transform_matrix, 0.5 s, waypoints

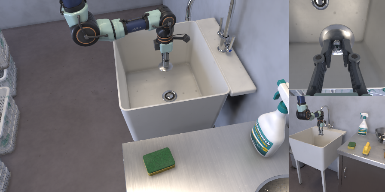R 306 55 365, 0 0 -100, 0 -100 0, 19. Base. Camera 149 -728 1120, 3 63 -78, 98 -15 -8
matrix: 1.000 0.003 -0.004 0.306 0.003 -1.000 0.000 0.055 -0.004 0.000 -1.000 0.365; gripper: 0.019
base: 0.000 0.000 0.000

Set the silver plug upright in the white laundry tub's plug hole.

matrix: 1.000 0.003 -0.004 0.306 0.003 -1.000 0.000 0.055 -0.004 0.000 -1.000 0.245; gripper: 0.000
